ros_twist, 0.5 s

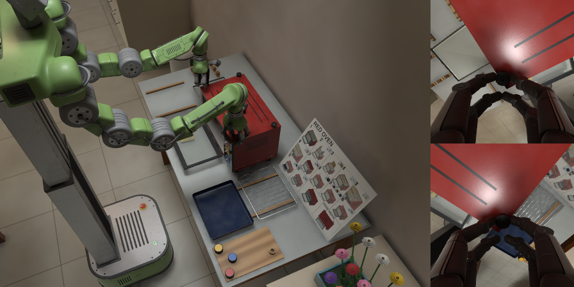R 601 -215 257, 0 0 -100, 61 -79 0, 20, tips 18 -17 146, 18 19 147, -18 11 144, -18 -11 144. L 601 164 257, -1 0 -100, -52 -86 0, 19, tips 18 18 147, 18 -17 147, -18 -7 143, -18 7 143. Base. Camera 197 -1133 1442, 21 60 -77, 93 -37 -5

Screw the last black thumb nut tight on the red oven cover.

right_twist: {linear: {x: 0.023, y: -0.013, z: 0.000}, angular: {x: 0.00, y: 0.00, z: 1.51}}
right_gripper: {position: 0.028}
right_thumb: {thumb_x: 0.000, thumb_y: -0.013, thumb_z: 0.002}
right_index: {index_x: 0.000, index_y: 0.017, index_z: 0.001}
right_middle: {middle_x: 0.000, middle_y: 0.004, middle_z: -0.001}
right_ring: {ring_x: 0.000, ring_y: -0.006, ring_z: 0.000}
left_twist: {linear: {x: -0.003, y: -0.025, z: 0.000}, angular: {x: 0.00, y: 0.00, z: 1.51}}
left_gripper: {position: 0.027}
left_thumb: {thumb_x: 0.000, thumb_y: 0.017, thumb_z: 0.005}
left_index: {index_x: 0.000, index_y: -0.024, index_z: 0.006}
left_middle: {middle_x: 0.000, middle_y: -0.012, middle_z: 0.003}
left_ring: {ring_x: 0.000, ring_y: 0.012, ring_z: 0.003}
cmd_vel: {linear: {x: 0.000, y: 0.000}, angular: {z: 0.000}}
